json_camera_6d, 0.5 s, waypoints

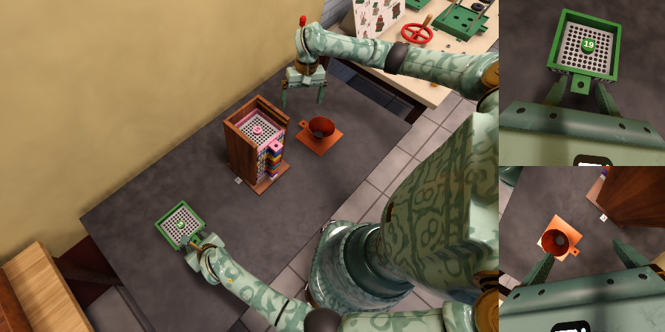R 175 -216 884, 4 63 77, -100 9 -3, 110. L -175 250 862, -45 -3 89, 71 -62 33, 54. Base. Camera 895, -1 -47 -88
{"right": {"position": [0.175, -0.216, 0.884], "rotation": [0.091, 0.768, -0.634, -0.995, 0.093, -0.030], "gripper": 0.110}, "left": {"position": [-0.175, 0.250, 0.862], "rotation": [-0.543, -0.784, -0.302, 0.711, -0.620, 0.332], "gripper": 0.054}, "base": [0.000, 0.000, 0.000]}

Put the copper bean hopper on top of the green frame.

{"right": {"position": [0.241, -0.194, 0.973], "rotation": [0.532, 0.481, -0.697, -0.814, 0.518, -0.263], "gripper": 0.110}, "left": {"position": [-0.175, 0.251, 0.863], "rotation": [-0.543, -0.784, -0.301, 0.711, -0.620, 0.332], "gripper": 0.016}, "base": [0.000, 0.000, 0.000]}
